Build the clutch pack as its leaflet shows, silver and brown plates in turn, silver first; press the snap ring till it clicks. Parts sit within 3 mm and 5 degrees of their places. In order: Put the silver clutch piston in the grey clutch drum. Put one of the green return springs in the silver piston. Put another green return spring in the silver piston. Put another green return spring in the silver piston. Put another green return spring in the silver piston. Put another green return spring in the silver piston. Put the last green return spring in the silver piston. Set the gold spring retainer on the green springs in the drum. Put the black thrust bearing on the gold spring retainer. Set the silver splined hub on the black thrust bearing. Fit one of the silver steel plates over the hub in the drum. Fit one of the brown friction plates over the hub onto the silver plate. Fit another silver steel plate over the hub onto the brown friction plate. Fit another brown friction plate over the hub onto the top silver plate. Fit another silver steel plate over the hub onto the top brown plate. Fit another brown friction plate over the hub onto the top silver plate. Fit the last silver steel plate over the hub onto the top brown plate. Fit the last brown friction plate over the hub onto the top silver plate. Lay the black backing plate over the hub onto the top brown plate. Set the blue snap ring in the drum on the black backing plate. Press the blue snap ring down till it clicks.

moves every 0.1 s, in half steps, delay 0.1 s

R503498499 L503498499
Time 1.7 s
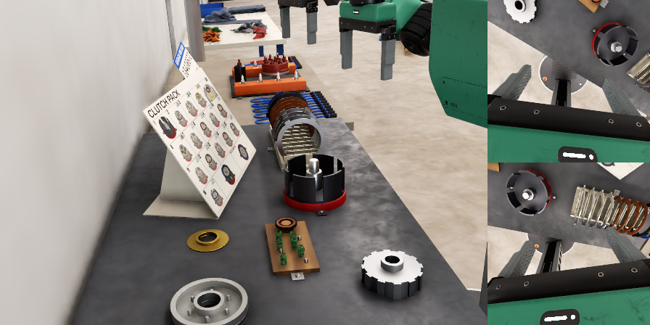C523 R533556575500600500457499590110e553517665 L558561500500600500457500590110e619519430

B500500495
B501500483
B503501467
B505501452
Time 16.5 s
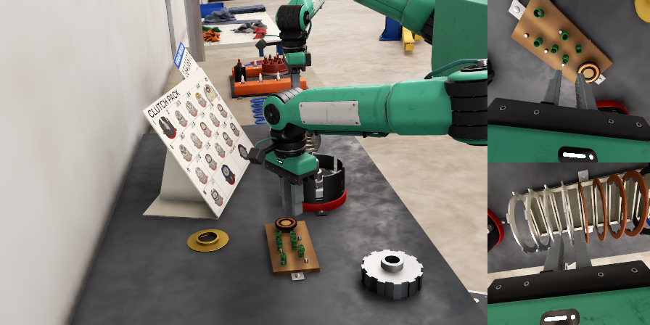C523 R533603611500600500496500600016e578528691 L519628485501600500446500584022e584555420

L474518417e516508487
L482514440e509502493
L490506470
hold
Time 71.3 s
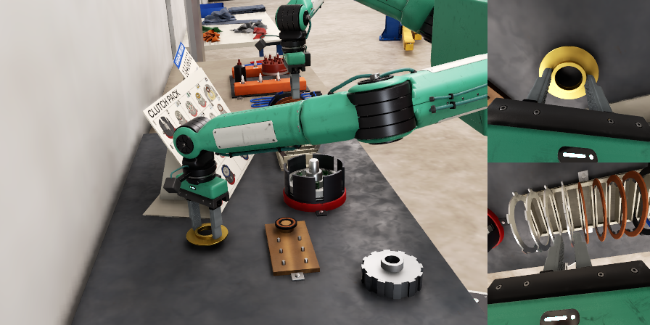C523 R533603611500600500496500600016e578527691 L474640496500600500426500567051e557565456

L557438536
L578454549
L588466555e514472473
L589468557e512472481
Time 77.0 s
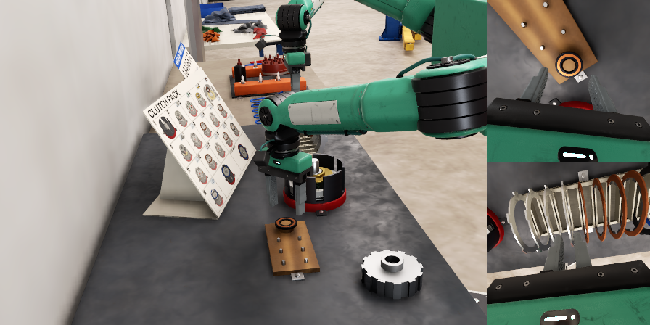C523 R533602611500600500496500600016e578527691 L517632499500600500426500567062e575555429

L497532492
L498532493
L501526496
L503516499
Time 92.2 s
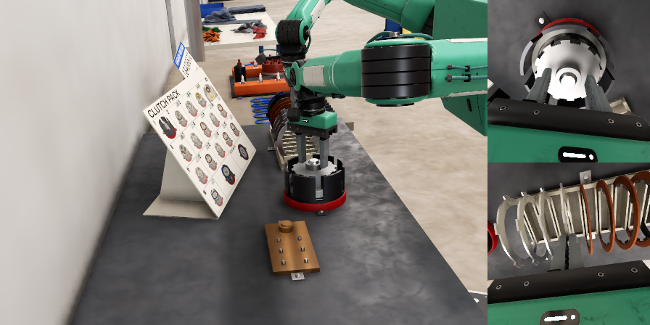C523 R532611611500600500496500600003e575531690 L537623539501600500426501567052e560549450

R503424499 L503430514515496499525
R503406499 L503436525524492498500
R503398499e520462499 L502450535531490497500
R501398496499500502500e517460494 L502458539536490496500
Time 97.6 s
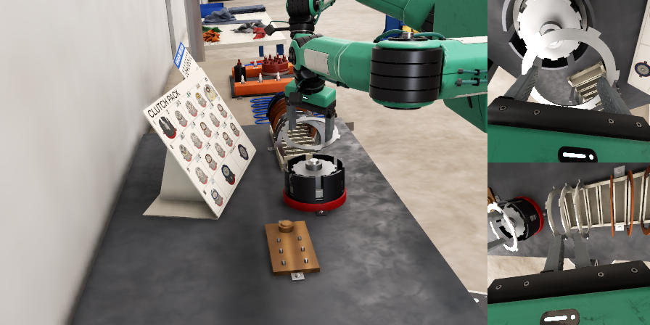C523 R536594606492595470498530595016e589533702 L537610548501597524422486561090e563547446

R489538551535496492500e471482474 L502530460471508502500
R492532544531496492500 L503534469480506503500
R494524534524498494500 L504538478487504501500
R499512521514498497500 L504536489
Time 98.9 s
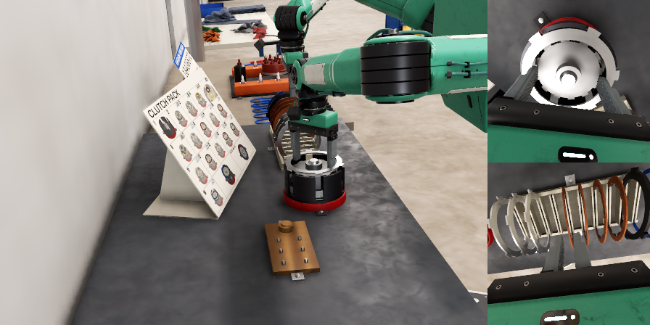C523 R532604619500600500495500600016e582531696 L537624539500600500427500568090e560548451

R501524498 L503506499
R503532499 L503510499
R503532499 L503506499
R503526499 L503504499
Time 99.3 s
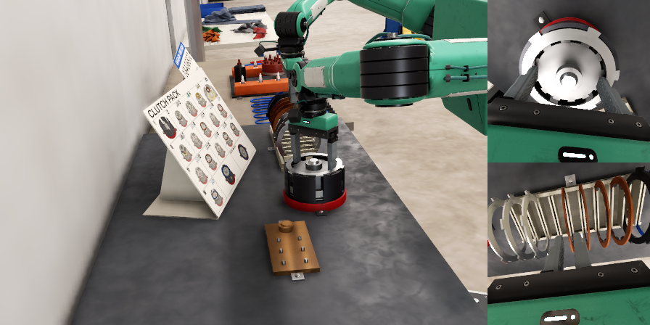C523 R532609619500600500495500600016e581533696 L537626539500600499426501568090e560549451

R503520497
R503512499
hold
R503500499
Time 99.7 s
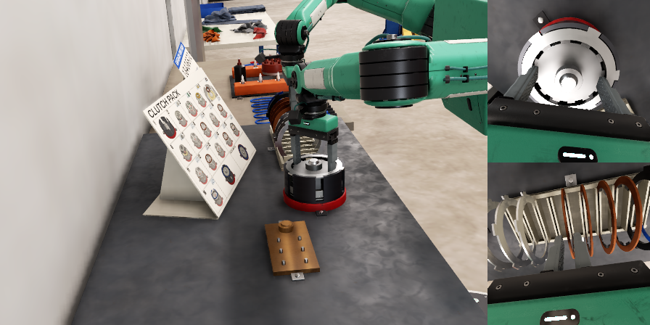C523 R532614619500600500495500600016e580535696 L537626539500600499426501568090e560550451

hold
hold
R503498499500502500484 L501498498500500500490
hold
L503498499500500500497
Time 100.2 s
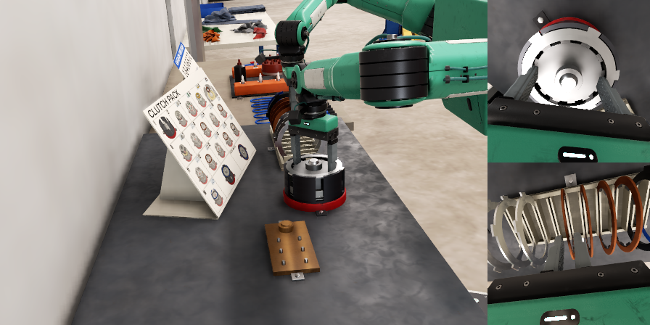C523 R532614619500600500495500600012e580535696 L537626539500600499426501568082e560550451

hold
hold
hold
R501486498 L503476499
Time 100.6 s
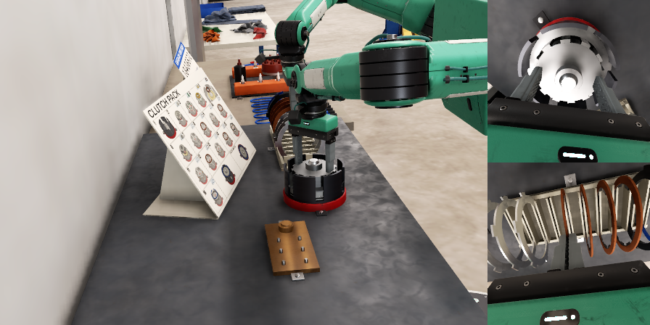C523 R532614619500600500496500600002e580535696 L537626539500600499426501568079e560550451

R501470498 L503452499502500501500
R503444499e508476497 L502432505506498500500
R503424499e513470499 L503426514513496499489
R503408499e514466497 L503434527524492498500
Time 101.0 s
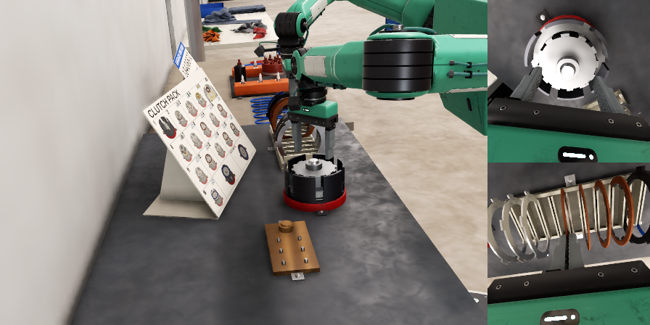C523 R532606619500600500496500600002e581533696 L537616540500600502426499567079e561546450

R503400497e512466496 L500448534533490498500
R502398494e510468495 L500458539536490496500
R502406490497500501500e510472495 L500458539536488496500
R504430478490500505500e510482497 L502458541537488497500
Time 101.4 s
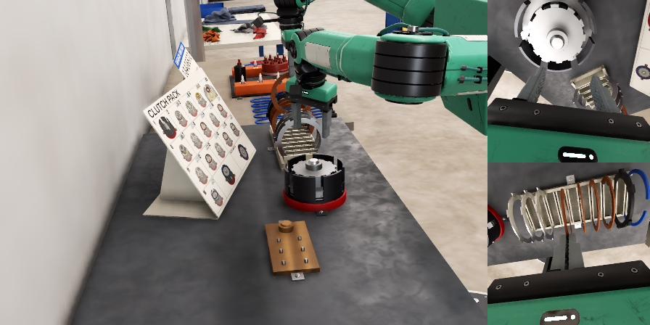C523 R532586619500600499496501600002e585526696 L537605547501597525421486560068e564546445

R508454467481502506500e509494504 L500456540537488497500
R510480452474504507500 L500456539537488497500
R510498444469504508500 L500454539537488497500
R511508438467504509500 L500456539537488497500
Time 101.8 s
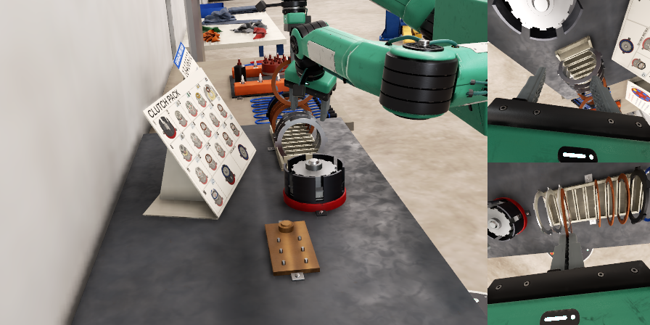C523 R533578611495599485497515599002e588524697 L537596556500587550416473547068e566550441

R511508436464504510500 L500456539536490496500
R514508435464504510500e505526515 L501464530529492496500
R513506437464506510500e504524512 L500472522522492498500
R511506436464506510500e502524511 L502484511513496501500
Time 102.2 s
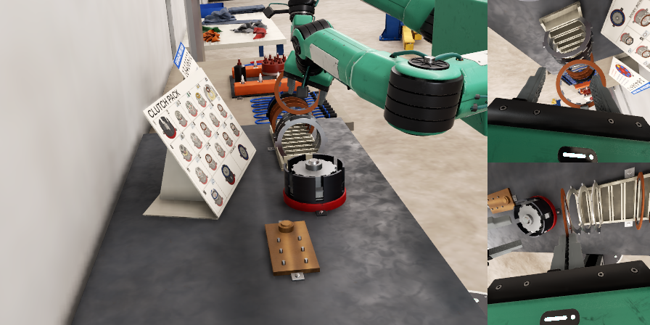C523 R536580598488591461498539592002e588530700 L536588563498573568412466534068e567556438

R511506436463504512500e500528511
R511506438463504512500e497528507
R512504440464504510500e494528504
R511502453472504506500e493520502
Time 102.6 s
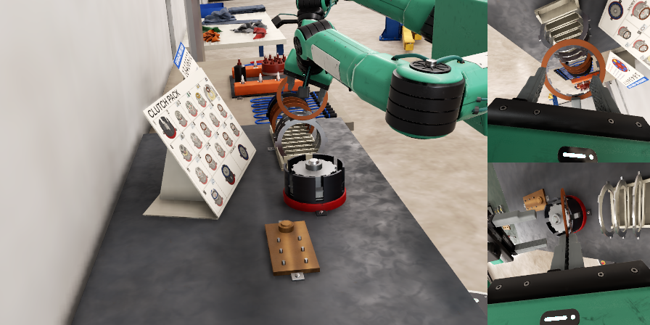C523 R538582585480577439497561579002e589535702 L536587565497571571412465531068e568557437

R509502465479502505500e494514500
R505500481
hold
hold
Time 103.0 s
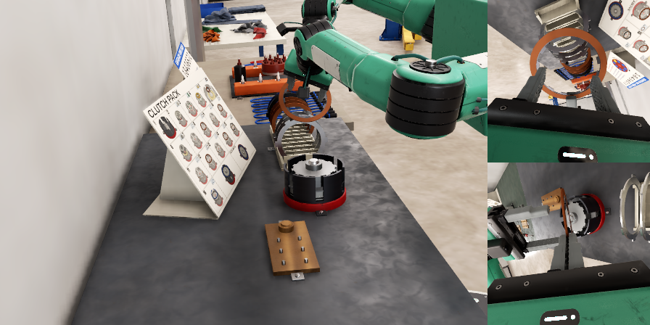C523 R539582579478569431497570571002e588537702 L536587564497571571412465531068e568557437

hold
L502506505
L501514513
L502520522502500501500
L503524527
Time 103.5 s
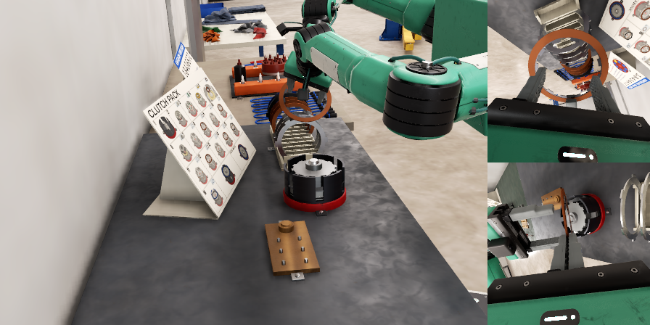C523 R539582579478569431497570571002e588537702 L536589566497571571412465531068e567557438

L502520522e487506518
Re498502499 L501512513500500500516e489500513
hold
hold
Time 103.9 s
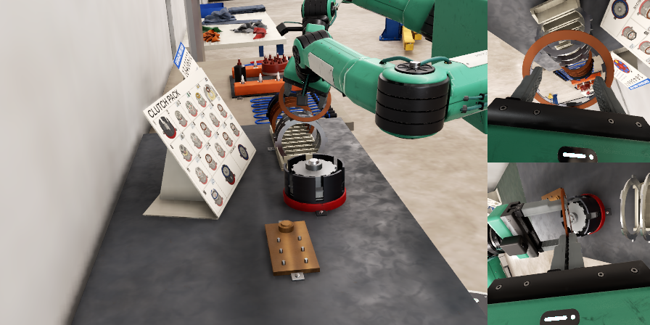C523 R539583579478569431497570571002e588537702 L536593571497570571412464531082e564558442

R503494497497500501500 L501496498
L503500499
hold
R503496499
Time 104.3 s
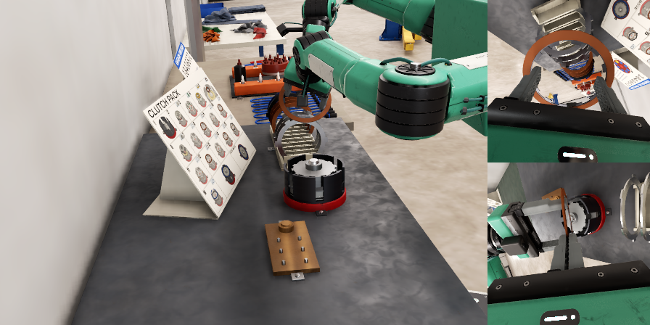C523 R539582579477568430497571571002e588538702 L536593571497570571412464532081e564559442

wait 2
R503498497500500500513
hold
R503498499
hold
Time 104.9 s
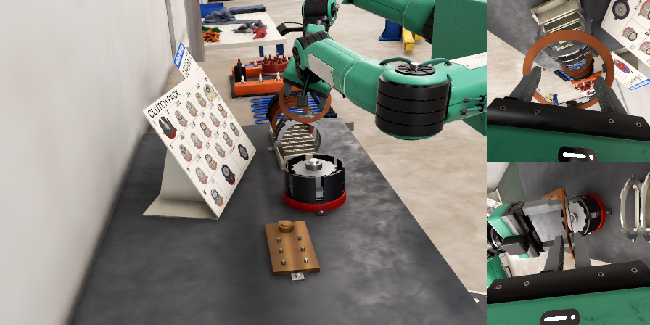C523 R539582578477568431497571571015e588538702 L536593571497570571412464531081e564559442

R505490508 L502500494497502501500
R510476523 L503508486491504501500
R512476530507500498500 L505516474482506502500
R507494526517498496500 L505524463473508503500
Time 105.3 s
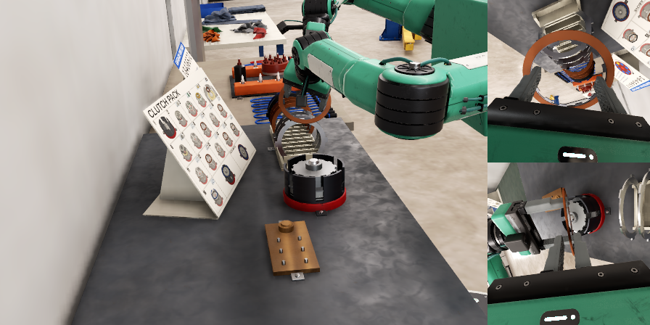C523 R539580581477568430497571570015e591538704 L536594569498572569412465534081e564558442

R499514515526496493500 L504532455469510503500
R492532503533496491500 L503536452466510504500
R492540499536496490500e449462453 L503534452466510504500
R492540499535496492500e449462449 L504532450465510502500
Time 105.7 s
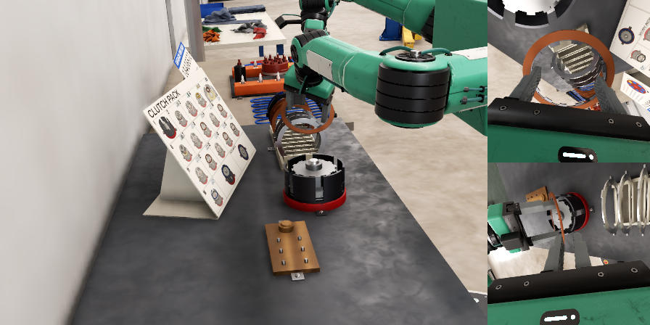C523 R539582585482580443498558581015e588535701 L537601561500585552416472546081e564554443

R494538500533496491500e450466447 L504530450465510502500
R493540502534496489500e449468442 L503530452466510504500
R493540502536494490500 L503532452466512504500
R491538501535494492500 L504532450465512502500
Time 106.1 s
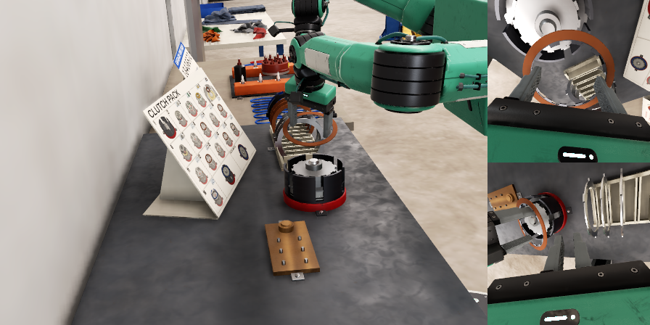C523 R537591585490593464499536593015e578527691 L537608551501596529420483558081e563549445

R491536501535496492500 L502530454467510502500
R493538502533496491500 L503532458471508502500
R494532500531496492500 L503536469478506502500e492494516
R496522500524498494500 L503538480487504501500
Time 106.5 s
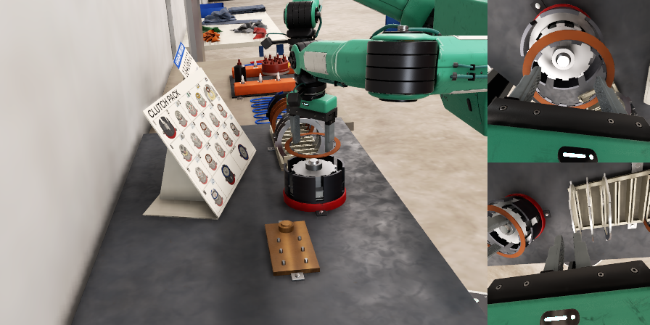C523 R535600586497599488497512599015e568523677 L537615541501600507425496566081e562546449

R497512501514498497500 L504534491493502502500
L503526497
L502516501
hold
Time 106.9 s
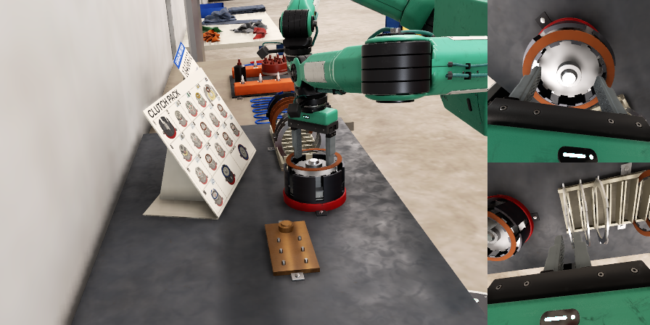C523 R534603586500600500495500600015e564521670 L537623539500600500426500568081e560547451

hold
hold
R503512499 L503500499
R503526499 L503506499
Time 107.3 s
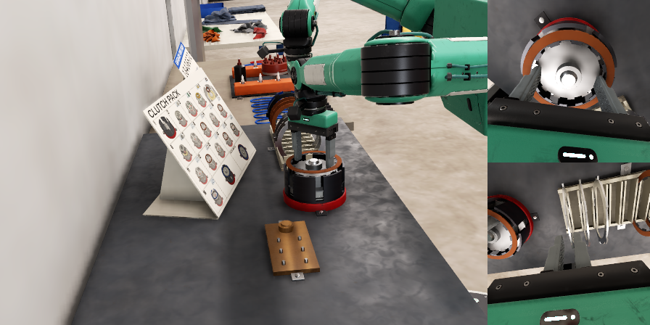C523 R534603586500600500495500600015e564521671 L537624539500600500426500568081e560548451

R504536500 L503510499499498502500
R503536499e488514491 L502510501
R503530499 L502506501
R503520499 L502504501
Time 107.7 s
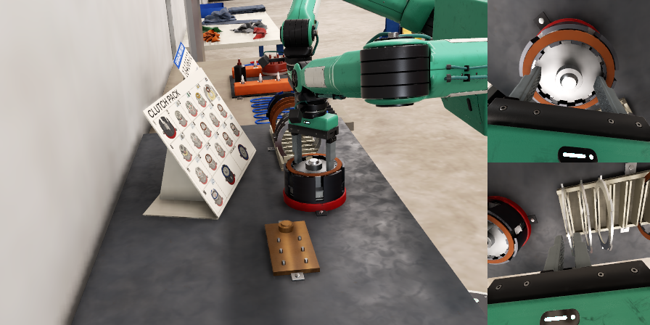C523 R534610586500600500495500600015e562524670 L537626539499600499426500567081e560549451

R502510501
hold
hold
R503498499
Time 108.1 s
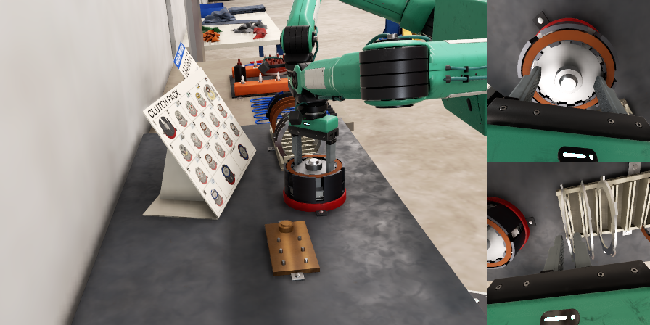C523 R534613586500600500495500600015e561525669 L537626539499600499426500567081e560549451

L503498499
R503498499500500500485 L503498499500500500490
hold
hold
hold
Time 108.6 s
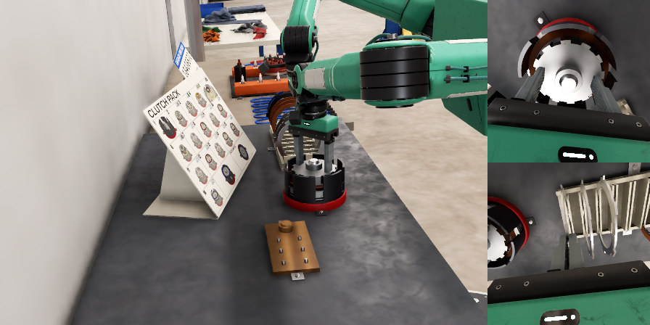C523 R534613586500600500495500600003e561525669 L537626539499600500426500567071e560549451

hold
hold
R503486499 L503476499
R503470499 L502452501
R503444499 L502432507506498500500
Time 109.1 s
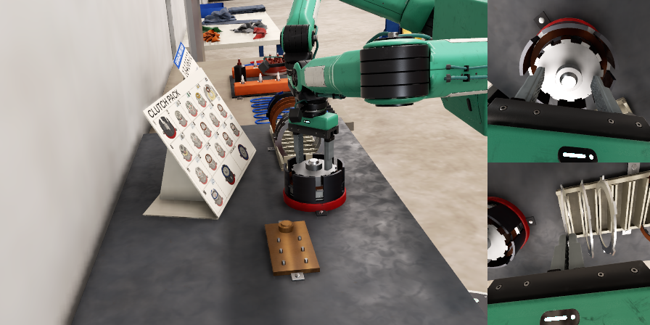C523 R534612586500600500495500600003e562525669 L537623539499600500426500567071e560549451

R503426499e518470505 L504426517513496499506
R503422497493502502500e524474516 L503434527522494498500
R507434494483504504500e527488530 L502448535531490497500e513502477
R507454492474504507500 L500458540536488496500
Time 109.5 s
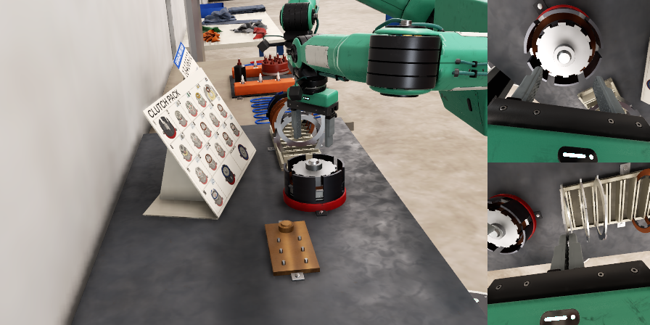C523 R534597585499600496496504600003e566520672 L537610543500599511423493564077e562544448

R508470490469504510500 L501458543537488497500
R509478488464504510500 L502456541537490497500
R511480487464504510500 L502456541537490497500
R511478487464506510500 L502456541537488497500
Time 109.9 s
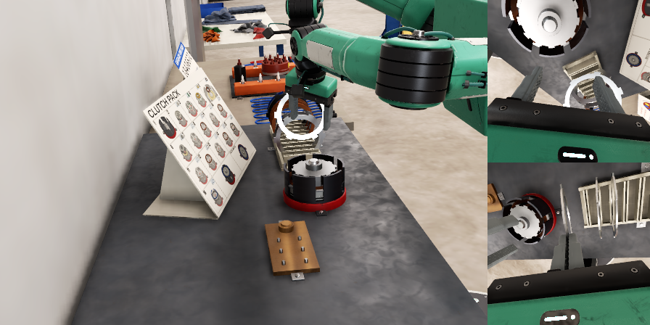C523 R535591583492596473498527596003e572523683 L537601552500593537418479553077e565547443

R511478489464506510500 L500456540537488497500
R509476488464504510500e534532545 L500454539538488495500
R509476488464504510500e534530541 L500456539536490496500
R511474489464504510500 L501464530529492498500
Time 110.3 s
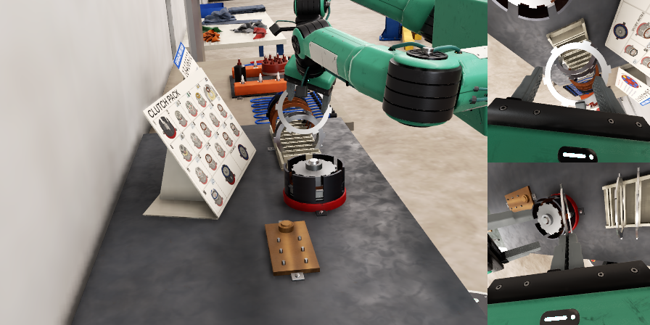C523 R537587581484585450498551586003e580530694 L537592561499579561413469539077e567553439

R511476489466504511500 L500472522522494500500
R509480493471504508500 L502486511513496499500
R507484494479504505500
hold
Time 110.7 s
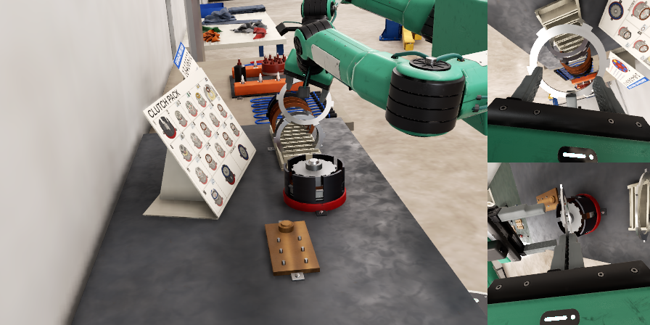C523 R539583579478570433497569573003e587537701 L536587565497571571412465531077e568556437

R503496497497500501500
hold
L503498499
hold
L502506505
L501514513
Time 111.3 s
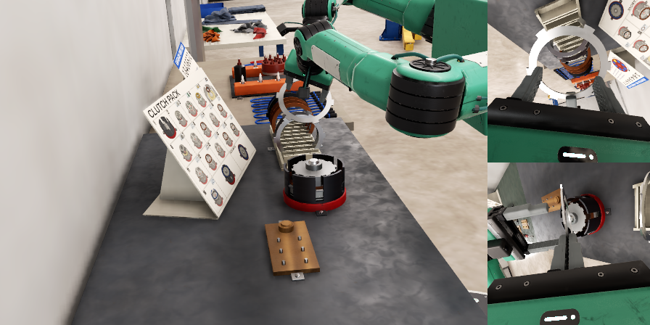C523 R539582579477568431497571571003e588538703 L536587565497571571412465531077e568556437

L502522522500502500500
L502524524
L501520520e487508517
Re497500497 L502512511500500500516e494502511
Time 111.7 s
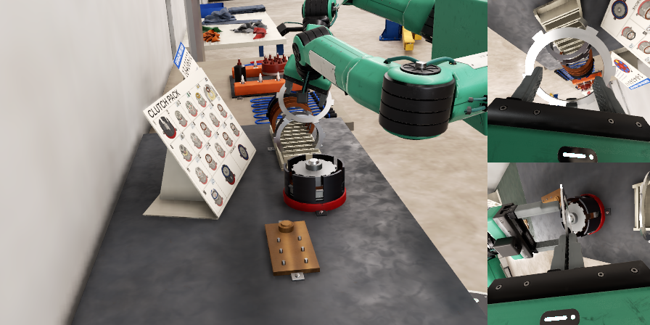C523 R539582579477568431497571571003e588538703 L536591569498571571412465532077e565558441

L502506505e497502503
Le499506502
Re498502499
hold
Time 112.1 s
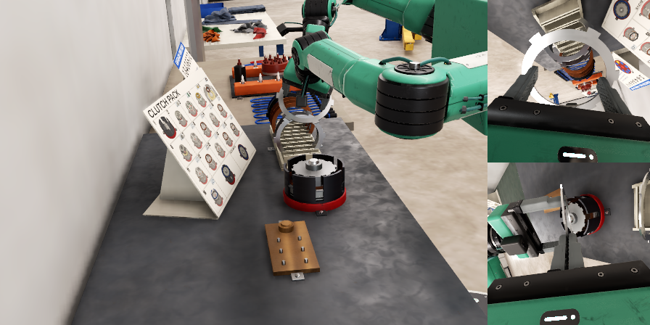C523 R539582579477569431497570571003e588538703 L536593571498570571412465532090e564558442

hold
hold
hold
R503496497500500500513
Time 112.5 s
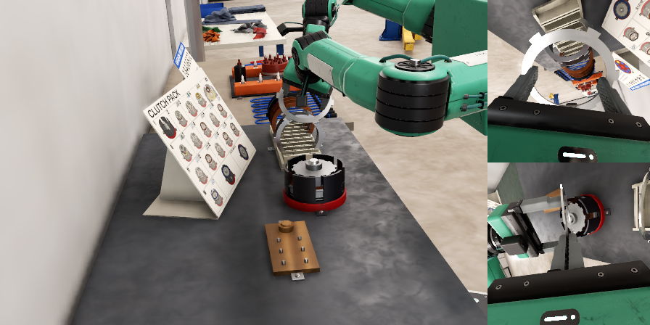C523 R539582579477569431497570571003e588538703 L536593571498571571412465532090e564557442

hold
hold
hold
R504496501 L503498497
R507484515 L504504491496502500500
